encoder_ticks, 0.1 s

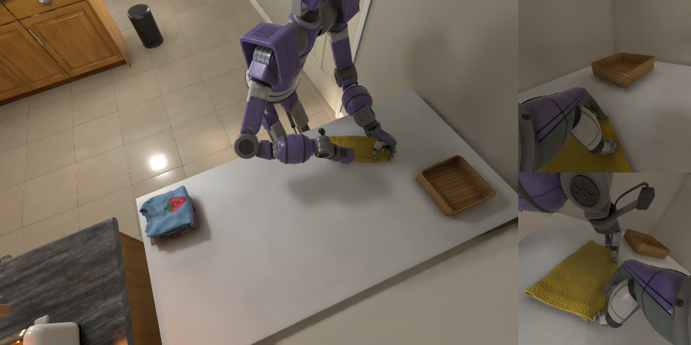R joints 33 51 -40 115 54 -47 8, 384 -123 816, -13 21 -97, 80 60 3, 25, tips 15 19 124, 15 75 126, 6 43 74, -10 40 66. L joints 40 5 -44 93 -21 -78 93, 523 -7 817, 29 -31 -91, -77 -64 -3, 25, tips 16 -19 125, 15 -75 125, 6 -43 74, -10 -40 66. Torso joints 468. Base. Camera 565 -756 1833, -37 30 -88, 75 66 -9
2422,2629,1589,3358,2663,1509,2141,25,15,19,124,15,75,126,6,43,74,-10,40,66,2507,2101,1543,3105,1814,1164,3111,25,16,-19,125,15,-75,125,6,-43,74,-10,-40,66,468,0,0,2048

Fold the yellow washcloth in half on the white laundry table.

2420,2627,1587,3354,2663,1512,2139,20,16,24,123,15,71,125,6,44,74,-10,40,66,2507,2098,1541,3099,1811,1166,3114,20,15,-25,124,15,-71,124,6,-43,74,-10,-40,66,468,0,0,2048
